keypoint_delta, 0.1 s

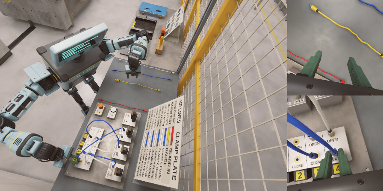R -301 971 95, 54 83 -12, -21 -1 -98, 15. L 7 858 686, -2 100 9, 99 1 14, 58. Base. Camera 1062, 10 85 52, 99 -11 0

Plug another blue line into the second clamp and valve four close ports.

R499500499497500487503500515 L500500500500500499500500500 B500500500
